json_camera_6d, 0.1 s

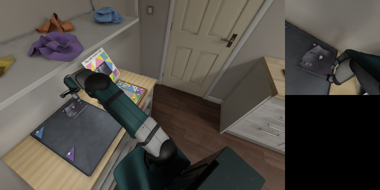R -478 47 853, 15 78 61, -71 -34 61, 11, tips 15 29 124, 15 66 125, 6 43 74. Base. Camera 769, 0 -65 -76
{"arm": {"position": [-0.478, 0.047, 0.853], "rotation": [-0.683, 0.527, -0.505, -0.714, -0.339, 0.612], "gripper": 0.011, "thumb": [0.015, 0.029, 0.124], "index": [0.015, 0.066, 0.125], "middle": [0.006, 0.043, 0.074]}, "base": [0.000, 0.000, 0.000]}

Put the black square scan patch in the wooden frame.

{"arm": {"position": [-0.530, 0.059, 0.857], "rotation": [-0.654, 0.543, -0.526, -0.741, -0.321, 0.590], "gripper": 0.011, "thumb": [0.015, 0.029, 0.124], "index": [0.015, 0.066, 0.125], "middle": [0.006, 0.044, 0.074]}, "base": [0.000, 0.000, 0.000]}
